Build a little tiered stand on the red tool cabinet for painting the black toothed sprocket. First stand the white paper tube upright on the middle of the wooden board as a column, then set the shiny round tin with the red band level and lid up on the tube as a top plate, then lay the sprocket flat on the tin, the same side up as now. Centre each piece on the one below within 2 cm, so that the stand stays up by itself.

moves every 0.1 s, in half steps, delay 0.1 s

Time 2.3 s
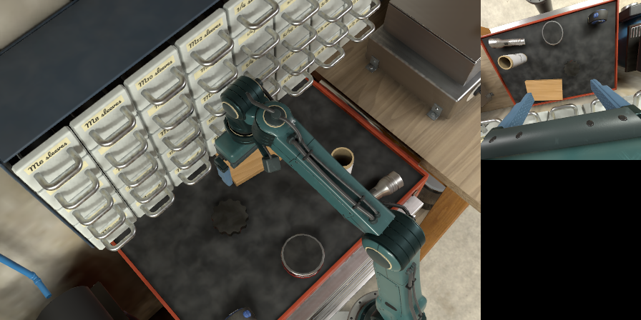C564 R489738363500600500427500432110

hold
R508508502504504504500
R518522506508512508500
R532536509512520514500
R538546513516524518500
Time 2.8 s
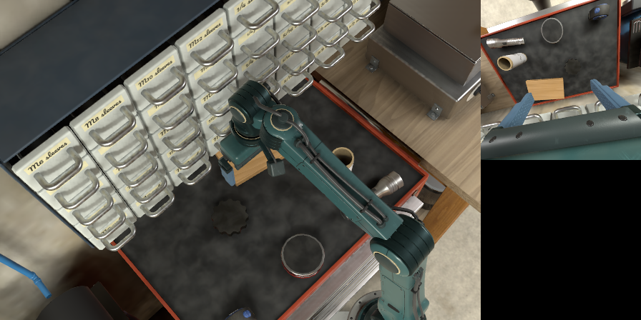C564 R491740363497600503423500436110

R544548513519528522500
R544548513521528519500
R544544513520530517500
R542542513522530513500
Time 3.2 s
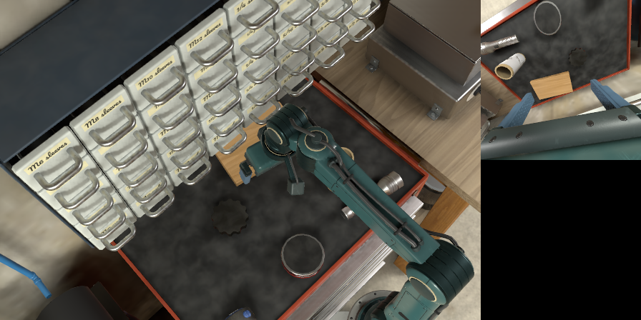C564 R498749365486598515414496449110

R542538513522532509500
R542536511522532507500
R542534511524532503500
R542532511524532501500
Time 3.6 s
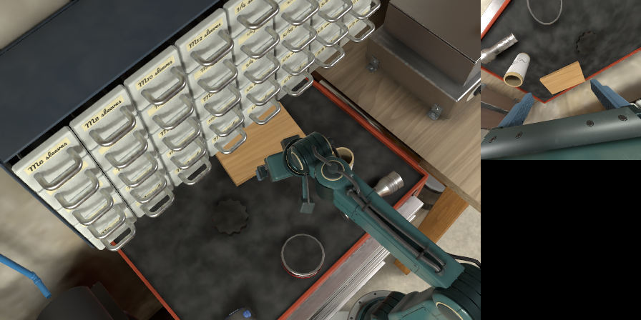C564 R506756368484593532406495467110

R542532511524532499500
R542530509524532499500
R542530509524532497500
R542528511526530495500
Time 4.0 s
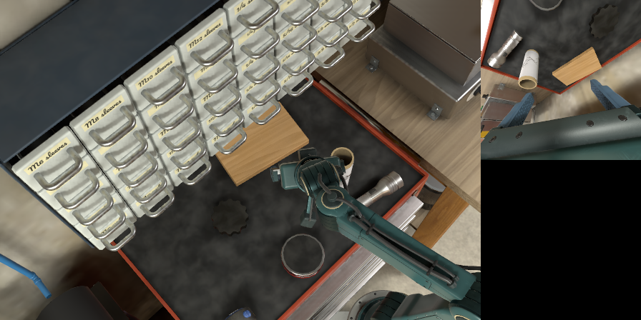C564 R515763370494586551401499490110

R544530513526530495500
R546532515526530497500
R548534515524532497500
R550536515524532495500
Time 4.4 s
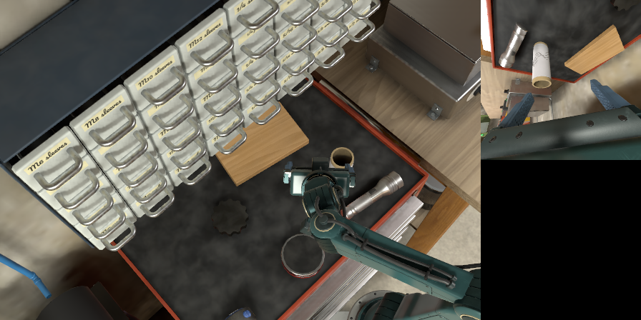C564 R524769373507575565401501510110

R546534513524530493500
R542530511524528493500
R532522509520524495500
R520512505516518496500
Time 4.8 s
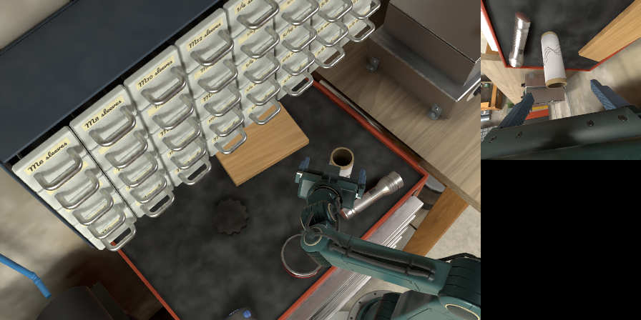C564 R533776375524564573405501530110

R510506504510512498500
hold
hold
R500502502500500500470
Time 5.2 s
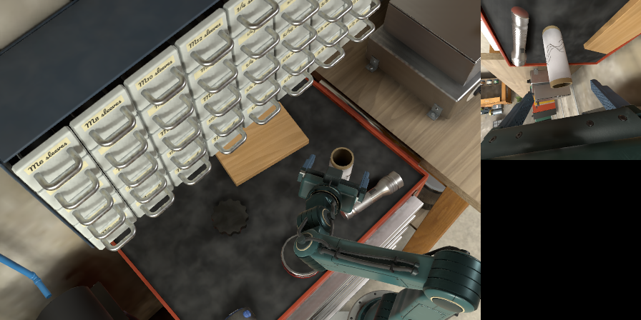C564 R535777376529559575407500537110

R504514514
R511530528
R517548544
R519556550
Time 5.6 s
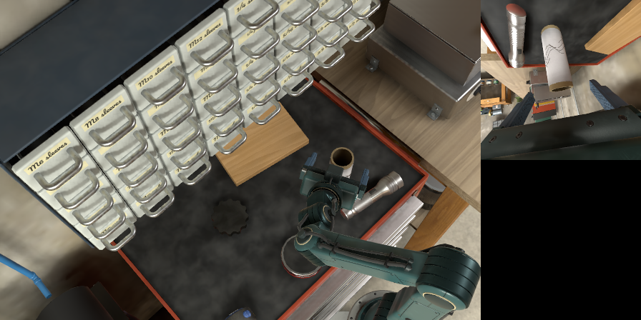C564 R535779378530559575407500537107

R517550546
R513536532
R509522520
R504514512500498500461
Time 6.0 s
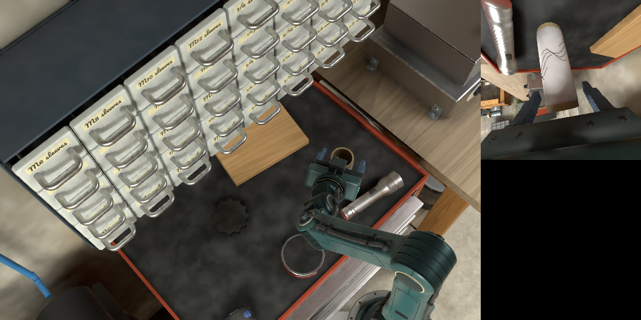C564 R539789387530559575407500537080

R502508508
hold
R500500502
hold
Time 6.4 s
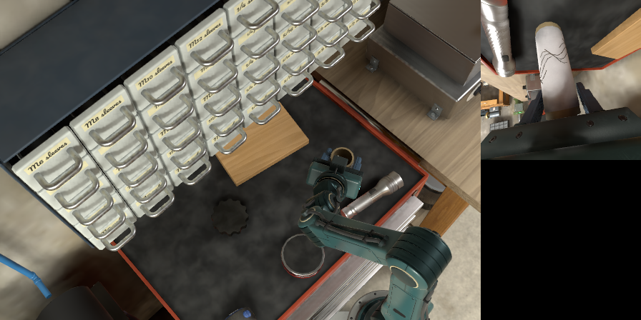C564 R539791389529559575407500536051

hold
hold
hold
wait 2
R500482500
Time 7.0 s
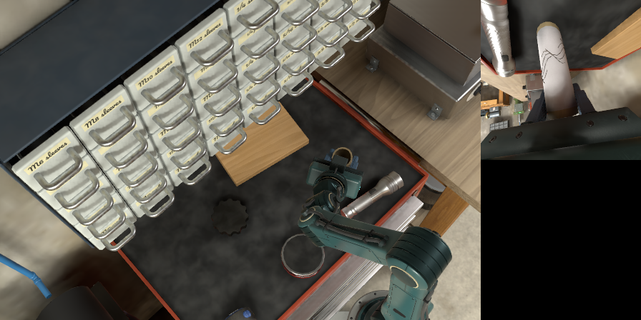C564 R539790389529559575407500536045

R494464502500498500500
R474446515500488500500
R449442527500478500500
R427450542502466500500
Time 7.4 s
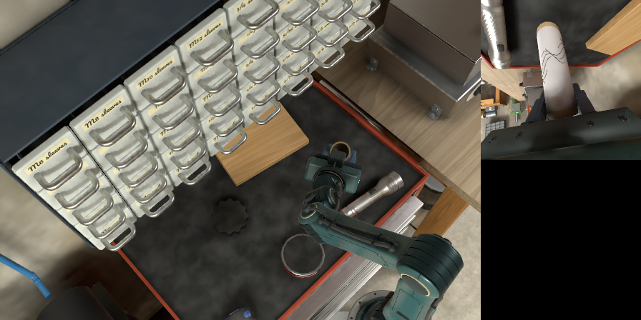C564 R537783390526559576405500532045

R415468546502460500500
R417484546500458500500
R421494542500458500500
R427500538500456500500
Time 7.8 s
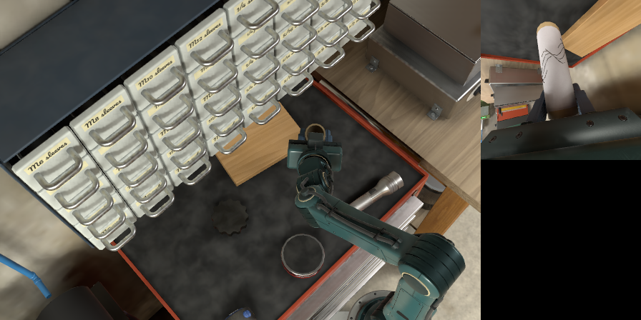C564 R521777399506559581400500507045

R429506536500456500500
R425508536500456500500
R421514538500458500500
R415518540500458502500
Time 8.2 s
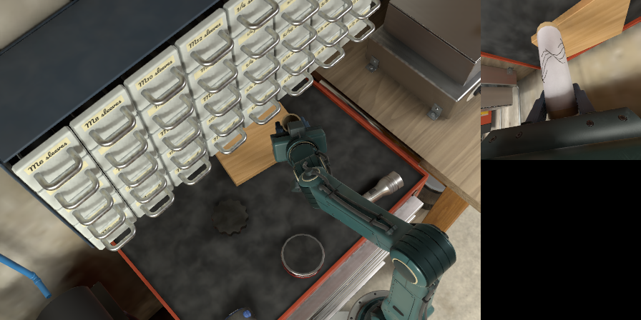C564 R507779406483559579402501478045

R415520540500460502500
R429520534500466502500
R449516523500474500500
R468512515500482500500
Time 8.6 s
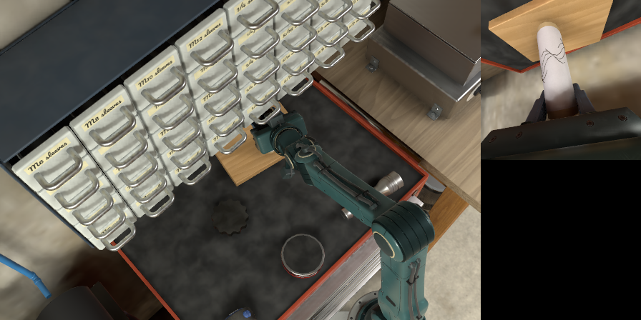C564 R492782413464559572411500455045

R482508506500490500500
R492504502500494500500
R498502500500498500500
hold
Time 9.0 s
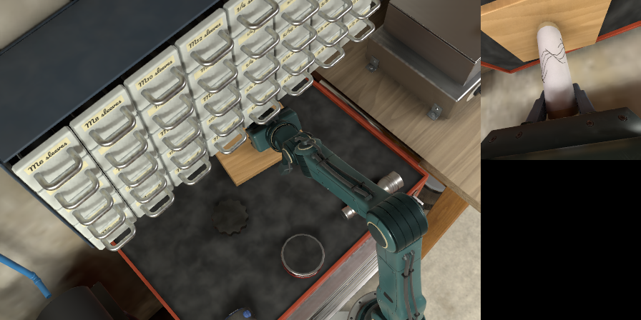C564 R488784415459559570414500449045

R500500500
hold
R500502500
R500508500
R500512500
R498512500
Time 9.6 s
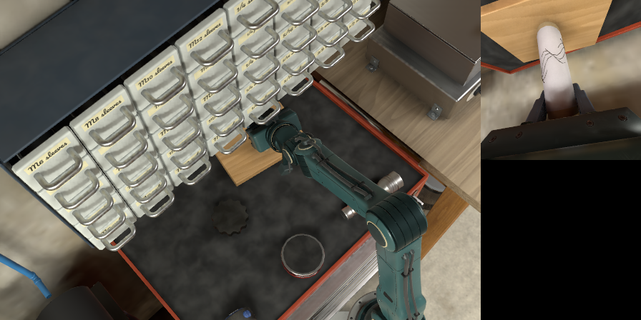C564 R488785415459559570414500449045

R498508500500500500535
R500504500
hold
hold
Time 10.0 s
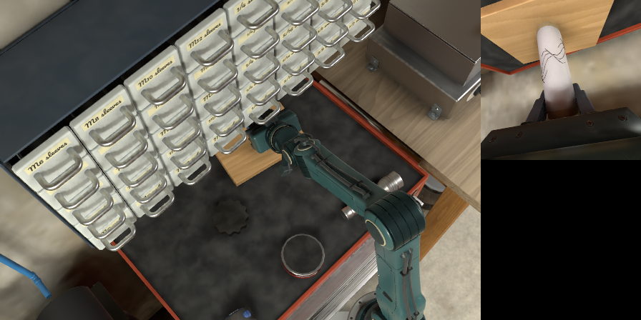C564 R488785415459559570414500449045

hold
hold
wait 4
R510490484500500500530
R519480465
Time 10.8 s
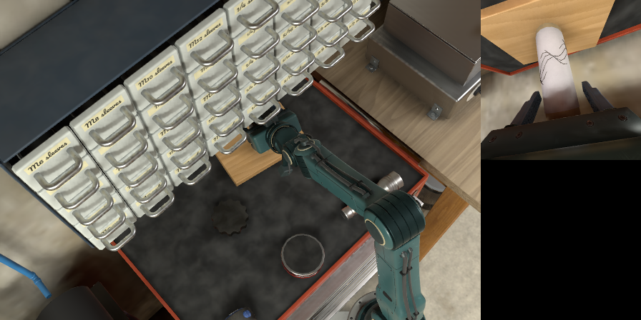C564 R488786415459559570414500449080

R532470441494502502500
R540470427488502502500
R540484423476504505500
R534502429466506505500
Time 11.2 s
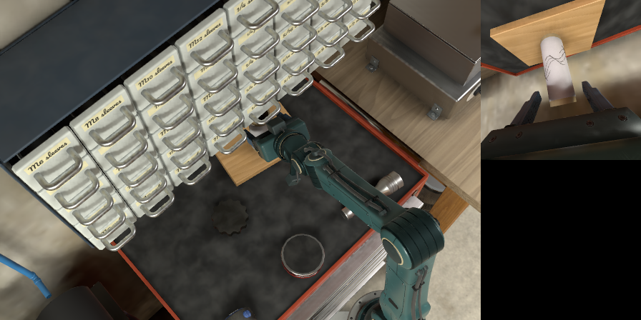C564 R494781405459561568414498450080

R526514439460508507500
R523516443458510507500
R519518449458510507500
R517518452458510507500
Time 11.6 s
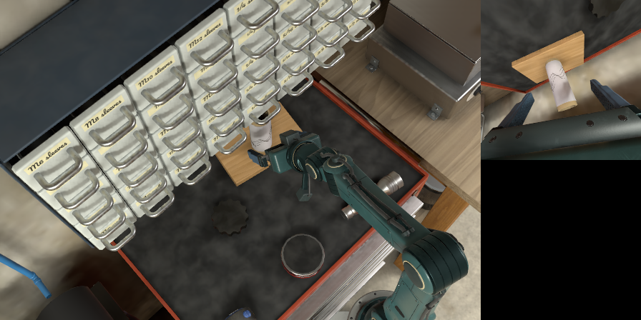C564 R499782392459574554412482456110

R515518454458508507500
R513516454458508505500
R513516456458510505500
R513516456458510505500
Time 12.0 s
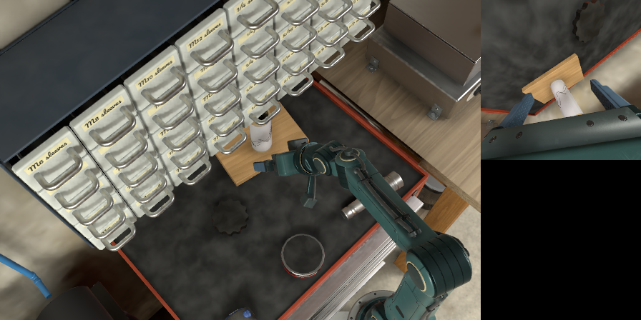C564 R503786383458584534411468469110

R515518456458510505500
R515518456456508503500
R513518454458508503500
R513518454458510503500
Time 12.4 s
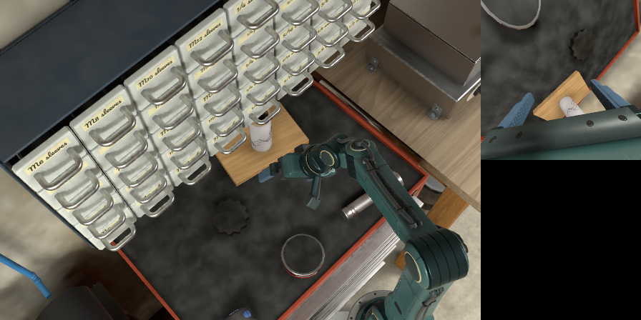C564 R505789375457589515410460483110

R513518452458510501500
R515518454458510501500
R513516454458508501500
R513516454458508501500
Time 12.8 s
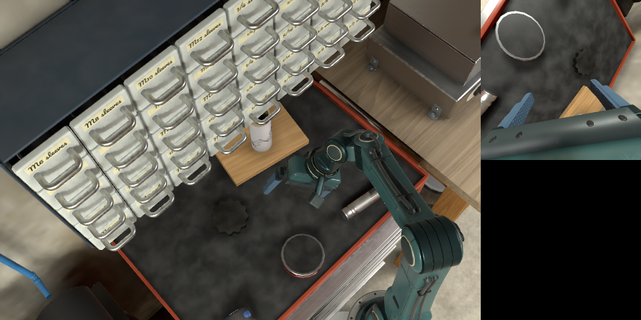C564 R508792365456589490410456503110

R513516454458510501500
R513516456458510501500
R511514460458510501500
R509514462458510501500
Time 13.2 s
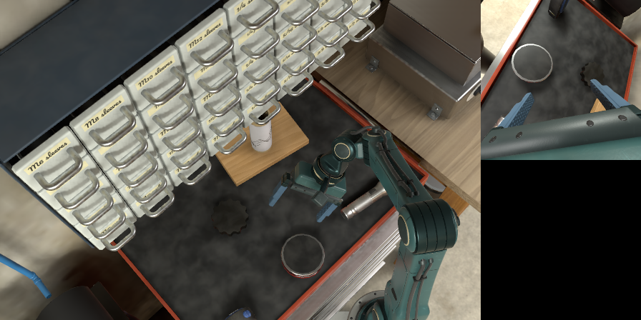C564 R510795356454583469411459521110

R509512464458510501500
R509512464458510501500
R509512466458508501500
R507514466456508499500
